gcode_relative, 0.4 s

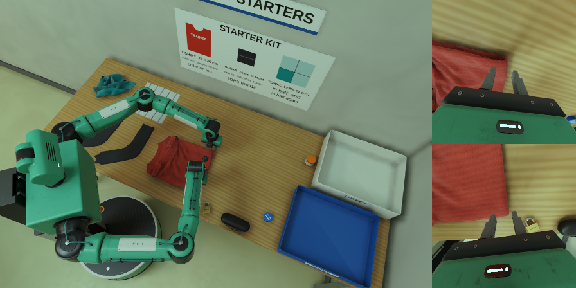R 606 -37 909, 1 2 -100, 81 -59 0, 36. L 744 148 907, 0 0 -100, 80 -60 0, 37. Base. Camera 508 -555 2303, 17 45 -88, 95 -30 3

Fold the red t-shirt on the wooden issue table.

T1 G91 G1 X-2.8 Y1.2 Z-15.5
T2 G91 G1 X-2.7 Y0.8 Z-15.0
